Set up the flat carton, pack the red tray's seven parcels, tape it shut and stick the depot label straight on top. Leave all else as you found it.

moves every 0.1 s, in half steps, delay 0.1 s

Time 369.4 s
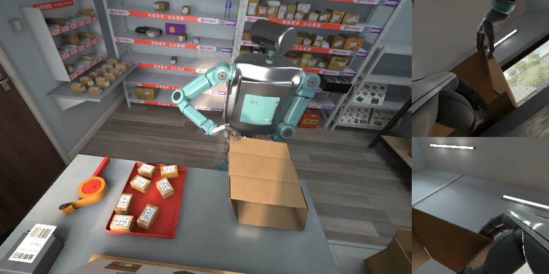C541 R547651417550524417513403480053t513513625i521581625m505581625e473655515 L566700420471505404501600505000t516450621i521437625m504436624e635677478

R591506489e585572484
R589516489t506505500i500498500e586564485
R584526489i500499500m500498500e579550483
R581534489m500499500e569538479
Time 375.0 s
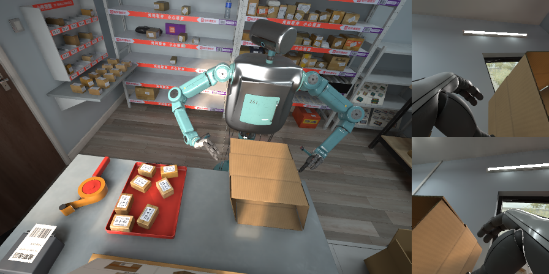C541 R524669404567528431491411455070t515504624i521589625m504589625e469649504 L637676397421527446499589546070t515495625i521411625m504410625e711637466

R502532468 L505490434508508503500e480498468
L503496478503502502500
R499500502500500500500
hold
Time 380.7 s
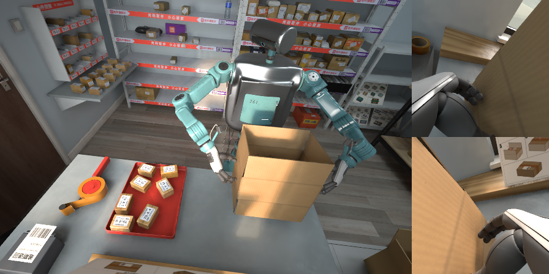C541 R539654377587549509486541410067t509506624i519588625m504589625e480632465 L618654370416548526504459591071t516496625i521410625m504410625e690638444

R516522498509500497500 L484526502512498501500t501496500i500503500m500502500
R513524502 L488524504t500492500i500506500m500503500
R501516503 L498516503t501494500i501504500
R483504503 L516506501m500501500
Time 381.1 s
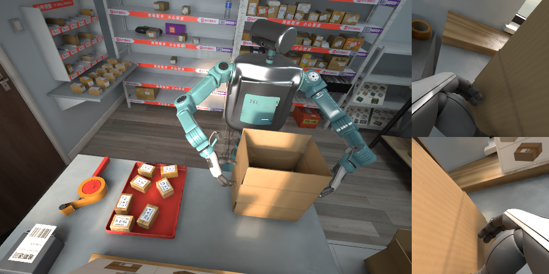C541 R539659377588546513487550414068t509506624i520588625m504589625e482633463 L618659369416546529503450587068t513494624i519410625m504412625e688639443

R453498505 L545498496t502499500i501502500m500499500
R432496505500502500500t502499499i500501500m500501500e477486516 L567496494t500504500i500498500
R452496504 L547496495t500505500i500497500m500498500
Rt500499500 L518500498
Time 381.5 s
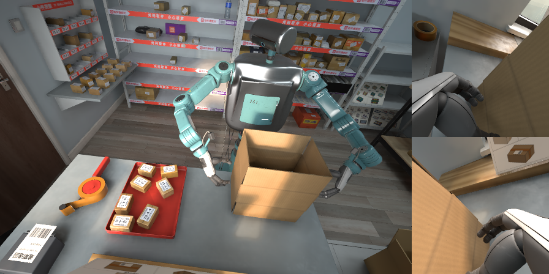C541 R530659378588545513487550414069t515505624i521589625m504589625e479632465 L627659369416546529503450587065t515493624i521413625m504412625e691638445

hold
hold
hold
hold
L500498500
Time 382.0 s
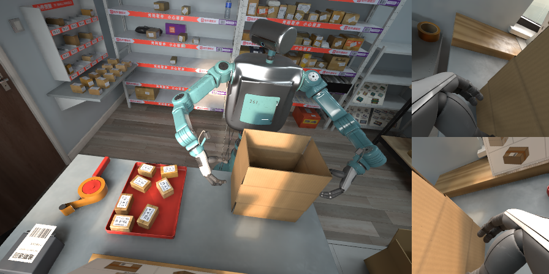C541 R529659378588545513487550414070t515504625i521589625m504589625e479632465 L628659369416546530503450587069t515495624i521411625m504411625e691638445

hold
L499498502
hold
L500500500
hold
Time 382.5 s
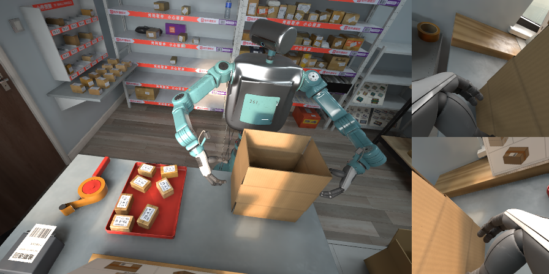C541 R529659378588545513487550414070t515504625i521589625m504589625e479632465 L628659369416546530503450587069t515495624i521411625m504411625e691638445

B504498501
B515492505
B526485509
B530483511
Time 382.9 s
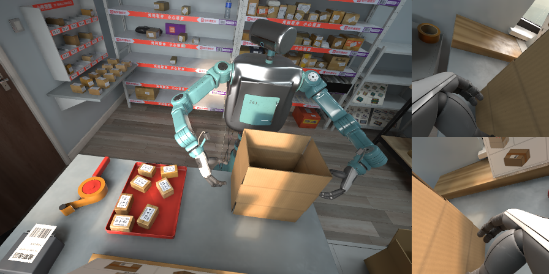C541 R528658375588546514488549414070t515504625i521589625m504589625e478632462 L627658366416546528503451587069t515495624i521411625m504411625e690637443

B524486509
B511493504
hold
hold
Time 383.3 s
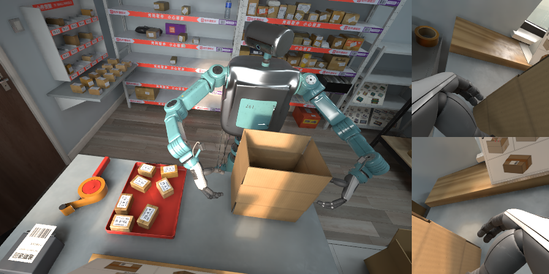C541 R525659365588545516490550414070t515504625i521589625m504589625e472632450 L624659358415546527501450587069t515495624i521411625m504411625e685637436

hold
hold
hold
hold
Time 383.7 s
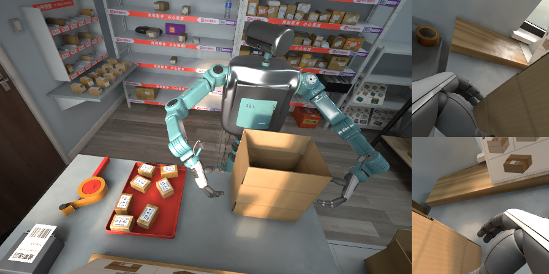C541 R525659365588545516490550414070t515504625i521589625m504589625e472632451 L624659358415546527501450587069t515495624i521411625m504411625e685638437

hold
Le510486499
Le517474499
Le518468498
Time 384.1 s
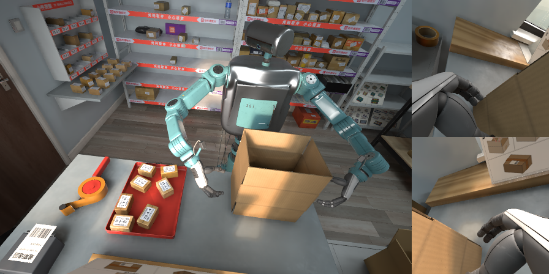C541 R525659365588545516490550414070t515504625i521589625m504589625e472632451 L624659359415546527501450587069t515495624i521411625m504411625e687635436

Le517466497
Le516466498
Le514468497
Le509474497
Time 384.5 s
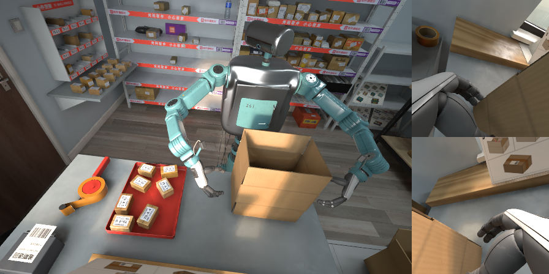C541 R525659365588545516490550414070t515504625i521589625m504589625e472632451 L624659359415546527501450587069t515495624i521411625m504411625e690629436

hold
hold
hold
R502492501497500501500t500501500i500497500m500498500 L502488504487510501500t500502500i500498500m500498500
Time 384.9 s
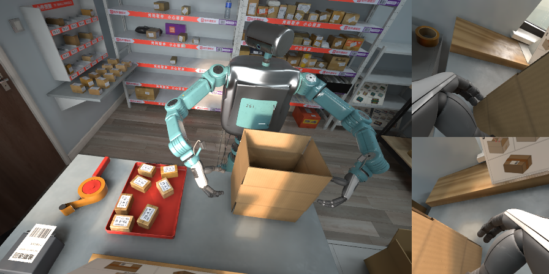C541 R525659365588545516490550414070t515504625i521589625m504589625e472632451 L624659359415546527501450587069t515495624i521411625m504411625e691626436

R501484503492500502500t500506500i500491500m500492500 L504474505474518502500t500507500i500493500m500493500
R501478506489500502500t500511500i500487500m500488500 L507468507467522502500t500513500i500487500m500488500
R502480504491500503500t500511500i500487500m500488500 L506466509467524502500t500515499i500486499m500485500
R502480504492498502500t500510500i500488500m500488500 L506468509469524503500
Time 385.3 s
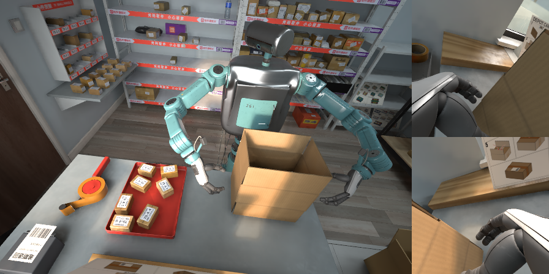C541 R525656366587547513489545411053t515511625i521579625m504580625e471631452 L625654360418550529513467594089t515505625i521401625m504402625e692627437

R501480503492498502500t500509500i500496500m500495500 L504468508469524503500i500496499
R501480503489500502500t500509500i500496500m500495500 L506468506469522503500
R501480503489500502500t500501500m500498500 L504468508469522503500
R502480504492500502500t501509498i499491499m500494499 L506468509470522502500
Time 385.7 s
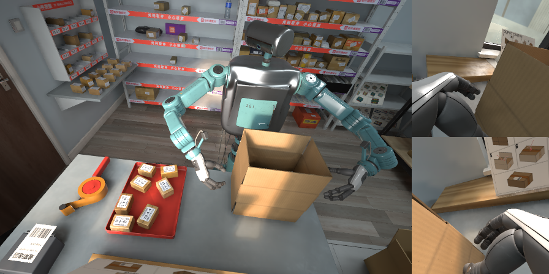C541 R525651366586550510489538408034t515522625i521571625m504572625e469630454 L627647362422555530530490595096t515512623i521394624m504394625e693627438

R502480504492500502500t500501499i500501500m500499500 L506468509470524502500
R501480503489500502500t500510498i500496499m500497499 L504468508469524503500
R501480503489498502500t499499501i500503501m500501501 L504470508469524503500
R501480503492498502500 L506470509469522503500e498494496
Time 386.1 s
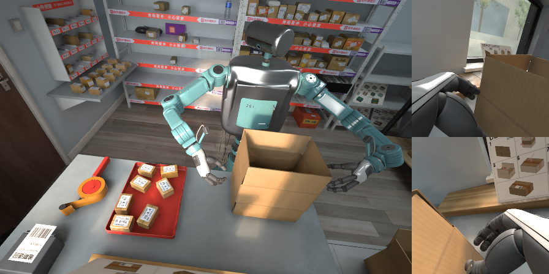C541 R526647367585552506488531406025t515528623i521567625m504568625e467630456 L628640363427561530546512588096t515512623i521394624m504394625e693628438

R502480504492500502500t500496501 L506468509469522503500
R502480504492500502500 L507466507469522503500
R502480504491500503500 L504468508470524502500
R501480503489500502500 L504470508468524501500
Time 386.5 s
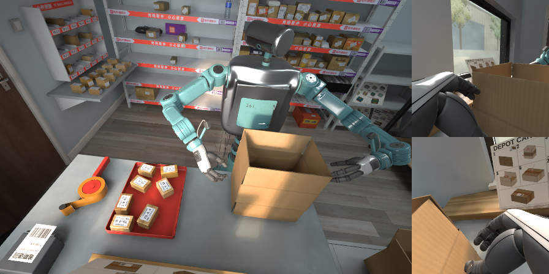C541 R526643367584554503488525404030t515524624i521569626m504569626e466629457 L630634365430566527559532574096t515512623i521394624m504394625e692627437

R499480504490500501500 L506468509467522502500
R499480504492498502500 L506468509469522503500
R502480504491498503500 L505468511470524502500
R502480501489500502500 L506468509470524502500
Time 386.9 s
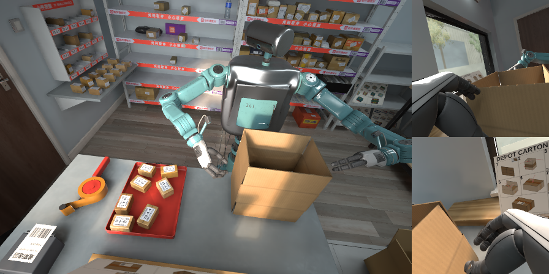C541 R526638368583555499488516402030t515524624i521569626m504569626e464627459 L631626367434572521570550550096t515512623i521394624m504394625e689625434

R501480503490500501500 L506468509469524503500
R501480506492500502500 L505468511469522503500
R502480504491500503500 L506470509470522502500
R501480503491500503500 L506470509470524502500
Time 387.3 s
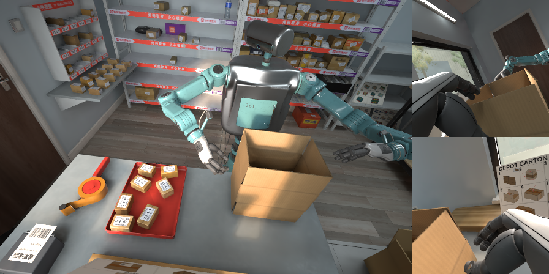C541 R526634369582557495488509401030t515524624i521569626m504569626e463627460 L632619369435575515576560525096t515512623i521394624m504394625e686622430

R502480504490498501500 L503470509470524502500
R503482502492498502500 L496472509470520502500
R506484502492500502500 L486476510474518502500
R513486502494500501500 L463488512480514501500e491496492
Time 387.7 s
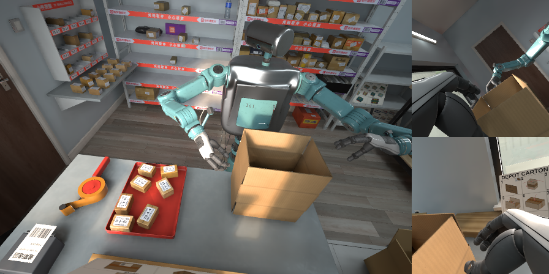C541 R527630369582557492489503401030t515524624i521569626m504569626e462626460 L632614370436576509577564502096t515512623i521394624m504394625e683619428

R520492499497500501500 L437498511487510501500e489508495
R528496497497500501500 L416506511e483520493
R531498497e508496488 L404512511499502502500e477524492
R531500497 L414512510
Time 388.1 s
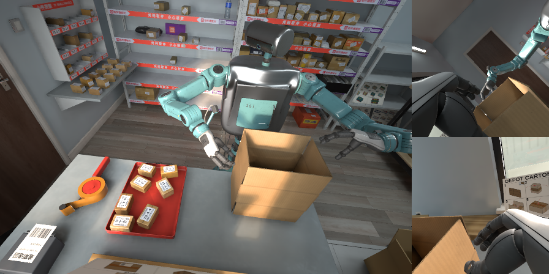C541 R532629369581558491489500401030t515524624i521569626m504569626e463626459 L615614373436577508576564491096t515512623i521394624m504394625e679622426

R530500498 L431508510498500499500
R537500495501500506500 L440506508499500494500
R545500494501500513500 L438510507499500490500
R552504494503500517500 L432518508498500484500
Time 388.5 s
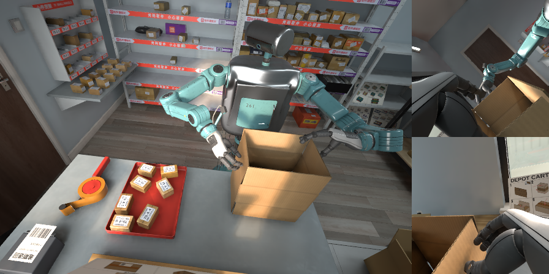C541 R540629368579561491489500401030t515524624i521569626m504569626e467625454 L601616375440579507579561491096t515513623i521394624m504394625e674623424

R557510494502500518500 L427528509497500479500
R555518493502500518500 L430540509496500473500
R551526495502500518500 L435550507495500471500t501495502
R539528495502500516500 L448554506496498466500e471482486
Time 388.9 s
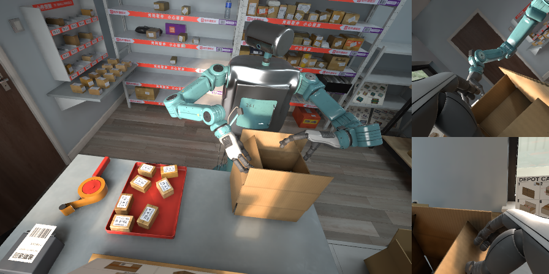C541 R549631367571570492489500401030t513524624i521569626m504569626e472624448 L589623376454589505588547489096t514517621i521394624m504394625e668622421

R531530497501500513500 L458556506497498465500t502493503e471478486
R526532498501500513500t503500501 L466558504495500463500t503492503
R523536498501500513500t503500500m500501500 L470560502495500463500t503492503
R516530498502500511500t501500500 L476558501496500466500t503491503
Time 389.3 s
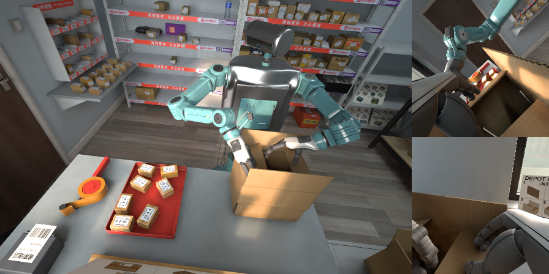C541 R554637366563577492488499401029t515524625i521569626m504568625e477624444 L581635377480598502597520489096t514516622i521394624m504394625e661617418

R506518502t499499500i500502500m501504501 L482554502498500470500t502491503
R486486503503498495500t499498500i500503500m501506502 L490540501497500479500t502491503
R470456502499500487500m500504501e476482515 L496528499499500487500
R473460501498500489500m500501500 Lt500494501
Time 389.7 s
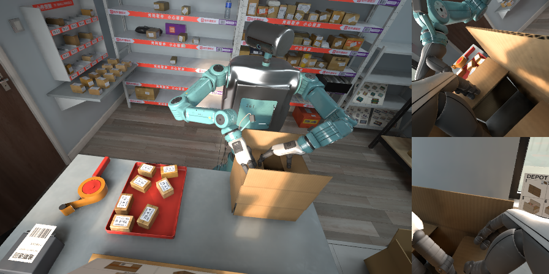C541 R553635366564577492488500401034t515523625i521571626m505573626e476623444 L579644377499600500599501488096t517510624i521394624m504393625e653615416

R489484502 Lt499496501
Lm501500500
Lt499498500
Lt499499500
R497496498501500498500
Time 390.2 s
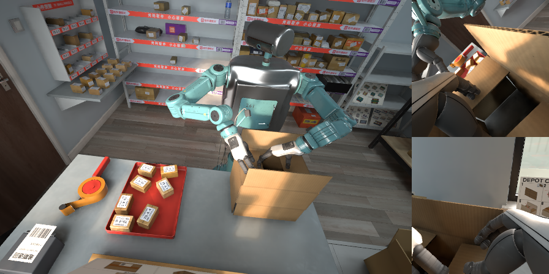C541 R551633367566575493489500401035t515522625i521572626m504572625e475622445 L578644377500600500599500489096t517509624i521394624m504394625e653615416

R479476488499500487500 Lt498500500
R457456479496500473500 Lm501500501
R444460465496500466500 Lt498500500
R444472454497500462500 Lt498501499
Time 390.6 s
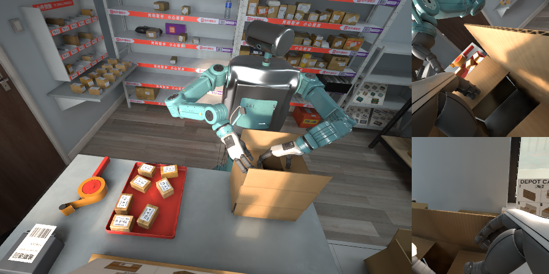C541 R547628364572568492489500401035t515522625i521572626m504572625e473622446 L578644377500600500599500489096t516510624i521394624m504394625e653615416

R446478448497500462500 L503506499
R451482451495502463500
R469490467497502476500 Lm501500500
R489498488
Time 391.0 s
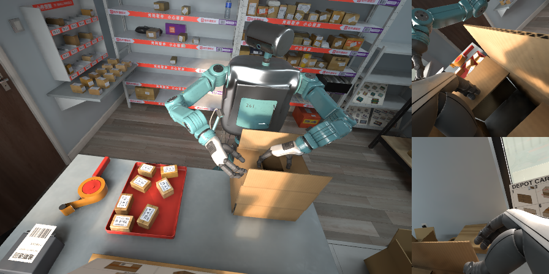C541 R536621354588546490489500401034t515522625i521571626m505572625e473626447 L578644377500600500599500489096t515511623i521394624m504394626e653615416

Lt499499500
Lt499498500
Lt500496500
Lt500496501m501500500
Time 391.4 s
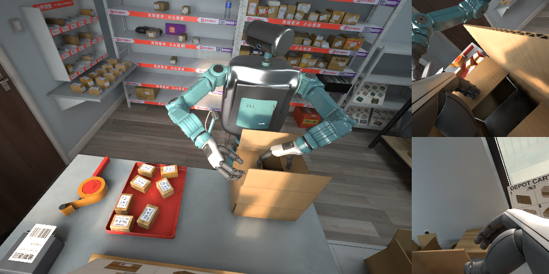C541 R535621353590542490489500401034t515522625i521572626m505572625e474627447 L578644377500600500599500489096t515510622i521394624m504393625e653615416

hold
R502500501
hold
Lt501498500m500501500
hold
hold
Lm500501500
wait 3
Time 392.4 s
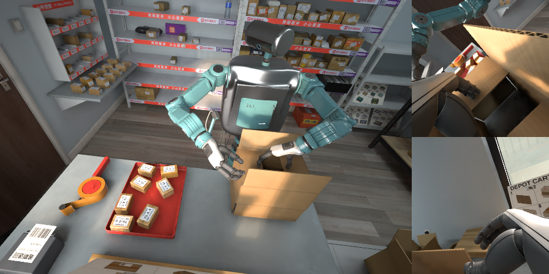C541 R535621353590543490489500401034t515522625i521572626m505572625e474627447 L578644377500600500599500488096t515509623i521394624m504394625e653615416

hold
hold
hold
hold
Lt501498501
Lt502498501m500502501
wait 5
R517508497500498500500
R533516493 Lm500501500
R540520490503498499500
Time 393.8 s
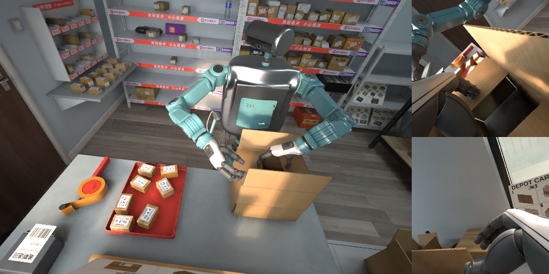C541 R538622353590543491489500401034t515522625i521572626m505572625e475627447 L578644377500600500599500488096t516509623i521394624m504394625e653615416

R540518490503496499500
R540518490
R535518490500498500500
R521512494
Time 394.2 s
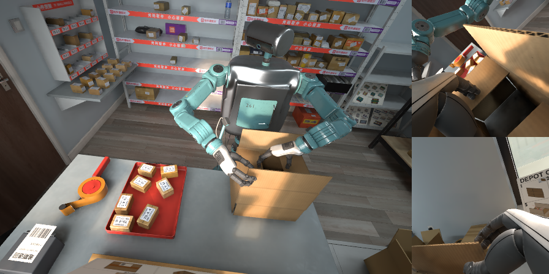C541 R546626351590542493492501400034t515522625i521572626m505572625e479629443 L578644377500600500599500488096t516509623i521394624m504394625e653615416

R508504498
hold
Rt500503500i500496500m500497500
Rt500506500i500494500m500495500
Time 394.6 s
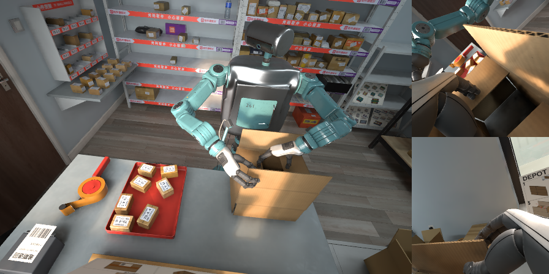C541 R548626350590542493492501400034t515523625i521571626m505571625e481629442 L578644377500600500599500488096t516509623i521394624m504394625e653615416

Ri500494500
Rt500505500i500494500m500495500
Rt500505500i500494500m500495500 Lt501498500
Ri500494500m500495500
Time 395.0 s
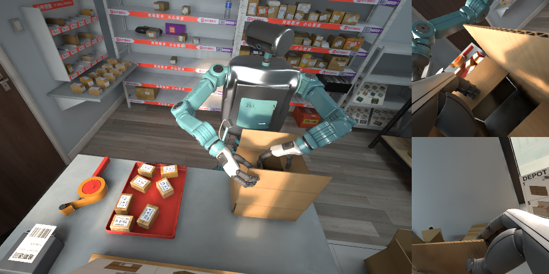C541 R548626350590542493492501400020t516529625i521563626m505565625e481629442 L578644377500600500599500488096t516509623i521394624m504394625e653615416

Rt499504500i500493500m500495500
Rt499505500i500493500m500495500
Rt500505500i500493500m500495500
Rt500505500i500493499m500495500 Lt500498501
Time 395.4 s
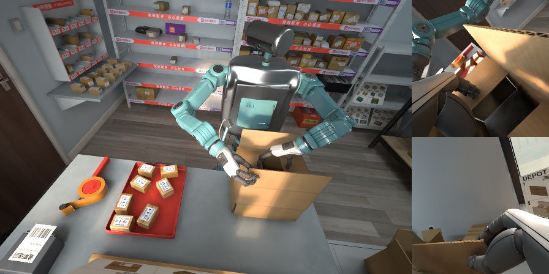C541 R548626350590542493492501400009t515534625i521556626m505560625e481629442 L578644377500600500599500488096t516509623i521394624m504394625e653615416

Rt500505500m500495500 Lm499501501
Rt500505500i500498500m500495500
Rt500500499m500495500
Rt501510496i500492497m500498498
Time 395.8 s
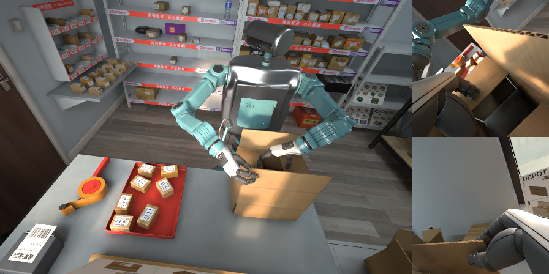C541 R548626350590542493492501400001t515537625i521553626m505554626e481629442 L578644377500600500599500488096t516508623i521394624m504394626e653615416

Rt502519492i499485493m500496496 Lm500501500
Rt503527488i498482491m500494495 Lt500499500
Rm500494497
hold
Rt503525489
hold
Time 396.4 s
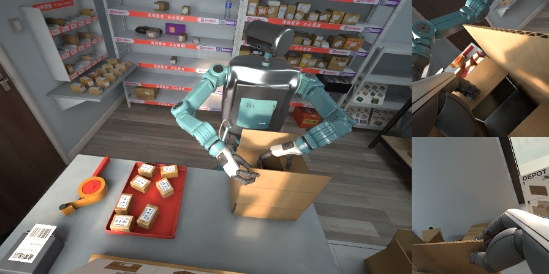C541 R548627350590542493492502400000t516539624i523551625m504552624e481629442 L578644377500600500599500488096t516508623i521394624m504394625e653615416

hold
Lm501501500
hold
R498498499
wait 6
Ri496482491m500495498
Lm500500501
hold
R498498506493500500500
R501500517477500502500
R502504526467498502500 Lm500500499
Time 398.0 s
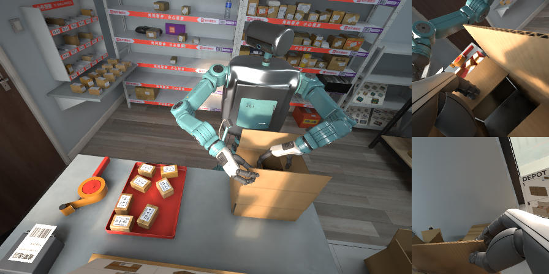C541 R548626351590542491491497400000t515539624i522551625m504552624e479631444 L578644377500600500599500488096t516508623i521394624m504394626e653615416

R503506528462498503500e477530535
R505508529462500503500
R505512529462500503500 Lt499500500
R505516529462498503500i497479490m501496498
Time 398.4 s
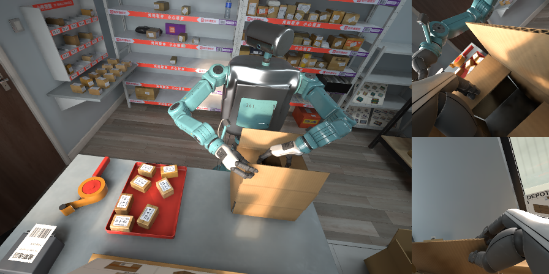C541 R548627356589540479492470405000t516540624i522553626m504552624e475638452 L578644377500600500599500488096t517508623i521394624m504394625e653615416

R506520528463498505500 Lt498499500
R507524526463498505500
R505528525463498505500t501521490i498476488 Lm500501501
R506532523466498504500 Lt498499500
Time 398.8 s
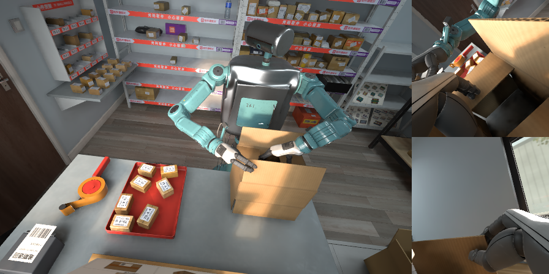C541 R548628362588534468493444418000t517542623i521555627m505552624e476648458 L578644378500600500599500488096t516508623i521394624m504393625e653615416

R506536521466498504500 L502500497
R504536515471498505500t500520491 L502484501t499492502i500508501m500506500
R503534509479500503500 L501458506500498500500m500512500
R502526504488500504500 L500434507500496500500t501494501i500507501
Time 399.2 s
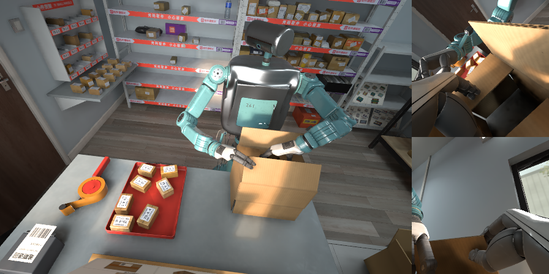C541 R549631366588527461494425434000t517542623i521554626m505553625e488662464 L578642378500600500599500489092t514505624i521399625m504396625e653613416

L501414510502494501500i500505500m500505500
R501516498 L497410512501492503500t500497500
R501516498500498500500 L494424513500486507500t500487501i500510501m500504500e513460502
L492446512501480513500t500501500i500501500m500502500e524478504
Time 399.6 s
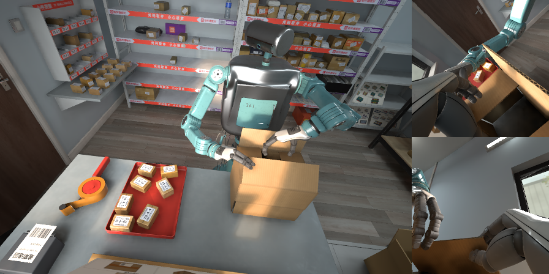C541 R549633366587526459494422437000t517541623i521554626m505554625e490663464 L578626380499600500600501493080t515500624i521406625m504404625e653607416

R501516498499500502500 L492466509502474516500i500498500m500501500
R501516498t500520491 L490480508501470520500
R501516498499498502500 L489486509500468522500
R501516498499498502500 L489486509500468522500
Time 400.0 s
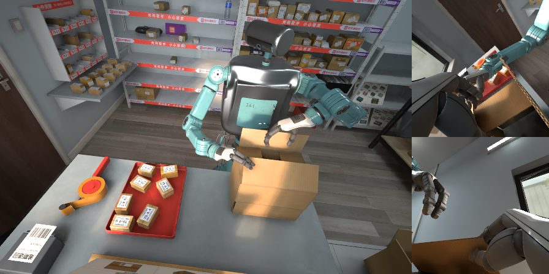C541 R549633366587525459494421439000t516541623i521554626m505554625e492665465 L575617383486599498598514514079t515500625i521406626m504406625e662606417

R501516498499500502500 L487486508500470522500
R501516498499500502500 L487488508502470523500
R501516498499498502500 L489488509503468521500
R501516498499498502500 L489488509501468520500
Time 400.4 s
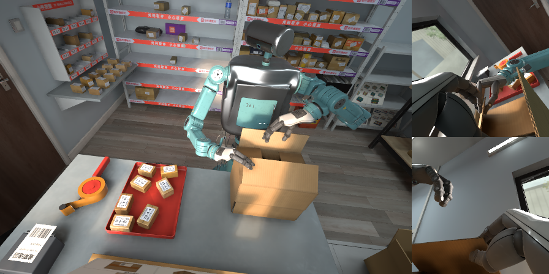C541 R549634367587524458494419442000t516541623i521554626m505554625e494666465 L572614385471596494588529536080t515501624i521405626m504406625e668608419

R501516498497500501500 L486488510500468522500
R500516500497500501500 L486488510500468522500
R500516500498498503500 L488488511501468520500
R501516498499498502500 L486488510503470521500
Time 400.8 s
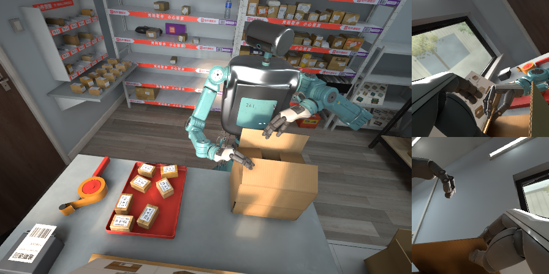C541 R549634367587523457495417444000t516541623i521554626m505554625e496667466 L569611387459590485572542556080t515501624i521405626m504406625e671610420

R501516498499500502500t499520491 L486488510500468522500
R501516498499500502500 L486488510500468522500
R501514498497498501500 L485488512500468522500
R501514498497498501500 L486488510501468520500
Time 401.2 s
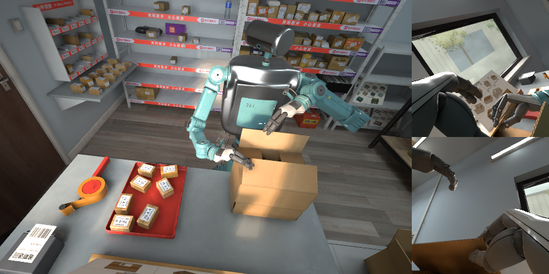C541 R549635367587522457495416446000t515541623i521553626m505554625e497668466 L567608389451584476553550569080t515501624i521405626m504406625e669613420

R501514498499500502500 L486488510501468520500
R501514498499500502500 L487492513501470520500
R501514498499500502500 L487498520500472519500e461508491
R501514498499498502500 L490518527500478514500e470514495
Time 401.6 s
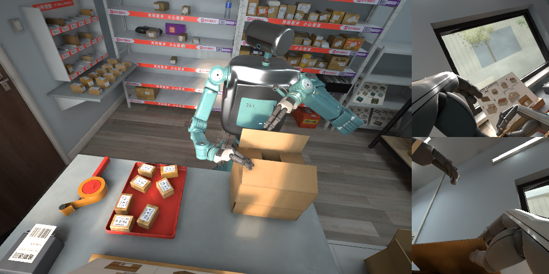C541 R549636368587521456495414449000t515541623i521553626m505554625e499669466 L563605392445575463524556579080t515501624i521405626m504406625e660616418

L495548533e484532502
L500566514502496501500e502540508
L499562473505498496500
L494548441509498494500
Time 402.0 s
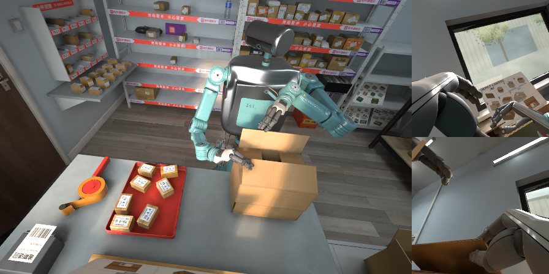C541 R549636368587521456496413450000t515541624i521553626m505554625e500669466 L562615396445573459515557581080t515501624i521405626m504406625e659623419

L491538427511496491500
L491534430514496490500
L493538438519496489500t497496501
L494546448525496488500t496495501e484490495
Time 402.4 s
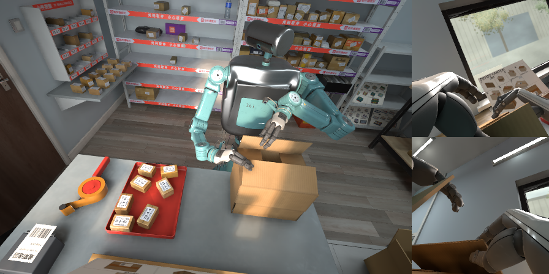C541 R549636367587521456496414450000t514541624i520553626m505554625e500669466 L561622383450580466516547587084t518504624i521405626m504406625e657623418

L494548458528498487500t495495500e483488493
L495540471525498490500
L498524484513498494500t494496500
Lt494496500
